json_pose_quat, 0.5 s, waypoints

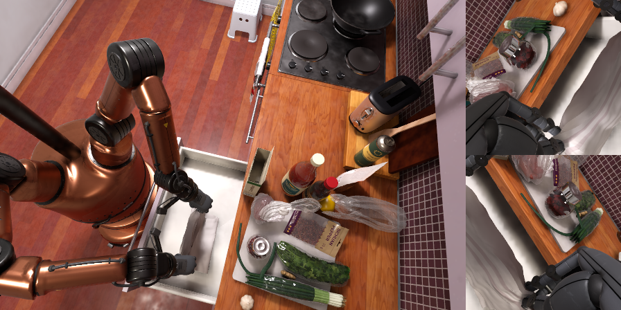R 502 170 951, -9 -11 -99, 58 80 -15, 1, tips 14 27 105, 22 39 105, 5 42 106, -10 38 102. L 380 290 953, -13 -9 -99, -80 -58 15, 0, tips 14 -28 105, 21 -41 105, 2 -38 105, -10 -39 102. Camera 549 261 1833, -29 24 -93, 52 85 6
{"right": {"position": [0.502, 0.170, 0.951], "rotation": [0.027, -0.307, -0.949, 0.069], "gripper": 0.001, "thumb": [0.014, 0.027, 0.105], "index": [0.022, 0.039, 0.105], "middle": [0.005, 0.042, 0.106], "ring": [-0.010, 0.038, 0.102]}, "left": {"position": [0.380, 0.290, 0.953], "rotation": [0.068, 0.887, -0.456, -0.037], "gripper": 0.000, "thumb": [0.014, -0.028, 0.105], "index": [0.021, -0.041, 0.105], "middle": [0.002, -0.038, 0.105], "ring": [-0.010, -0.039, 0.102]}}

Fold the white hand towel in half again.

{"right": {"position": [0.478, 0.144, 0.907], "rotation": [0.048, -0.305, -0.940, 0.142], "gripper": 0.000, "thumb": [0.015, 0.052, 0.095], "index": [0.017, 0.030, 0.100], "middle": [0.004, 0.035, 0.102]}, "left": {"position": [0.352, 0.261, 0.907], "rotation": [0.137, 0.879, -0.452, -0.071], "thumb": [0.015, -0.050, 0.096], "index": [0.016, -0.029, 0.099], "middle": [0.004, -0.033, 0.102]}}
